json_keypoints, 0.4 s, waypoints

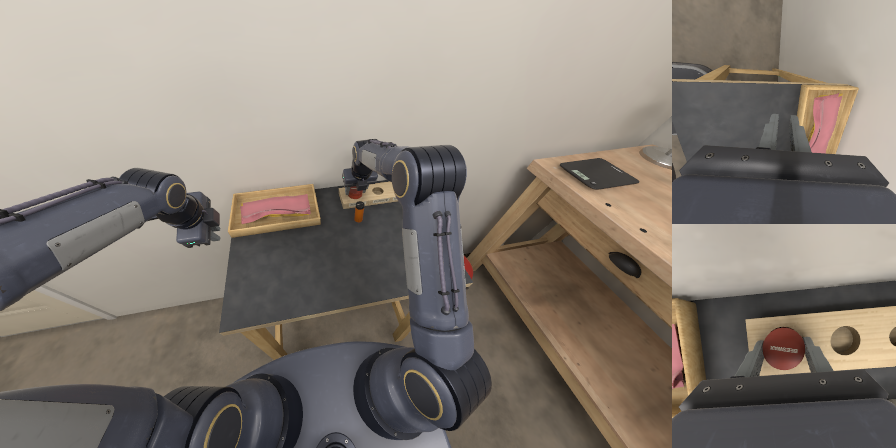R 669 -197 47, 34 1 -94, 2 -100 0, 55. L 450 234 160, 34 0 -94, 94 1 34, 16. Base. Head -10 50. Camera 49 -13 618, 63 -11 -77, -17 -98 0
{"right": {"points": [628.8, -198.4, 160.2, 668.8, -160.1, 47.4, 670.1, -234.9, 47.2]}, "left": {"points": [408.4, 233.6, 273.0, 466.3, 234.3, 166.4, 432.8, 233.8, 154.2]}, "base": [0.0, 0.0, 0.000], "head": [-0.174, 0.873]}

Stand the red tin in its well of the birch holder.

{"right": {"points": [628.7, -197.7, 158.5, 668.7, -148.9, 45.7, 670.4, -244.6, 45.5]}, "left": {"points": [408.4, 233.7, 273.0, 466.4, 234.4, 166.4, 432.9, 233.9, 154.1]}, "base": [0.0, 0.1, 0.000], "head": [-0.171, 0.873]}
